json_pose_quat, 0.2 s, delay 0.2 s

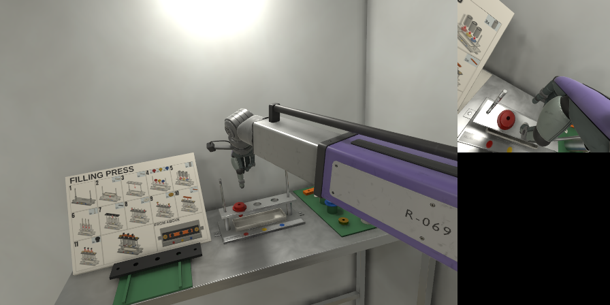R 751 240 1038, -1 1 -100, 99 -14 -1, 25, tips 15 17 122, 15 79 123, 7 35 84, -8 31 77, -18 31 67. Base. Camera 8 356 1366, 95 -12 -29, -16 -98 -14
{"arm": {"position": [0.751, 0.240, 1.038], "rotation": [0.004, -0.754, -0.657, 0.000], "gripper": 0.025, "thumb": [0.015, 0.017, 0.122], "index": [0.015, 0.079, 0.123], "middle": [0.007, 0.035, 0.084], "ring": [-0.008, 0.031, 0.077], "little": [-0.018, 0.031, 0.067]}, "base": [0.000, 0.000, 0.000]}

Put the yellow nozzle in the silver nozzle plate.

{"arm": {"position": [0.747, 0.150, 1.087], "rotation": [0.004, -0.688, -0.726, 0.001], "middle": [0.006, 0.036, 0.087], "ring": [-0.009, 0.031, 0.078], "little": [-0.018, 0.032, 0.071]}}
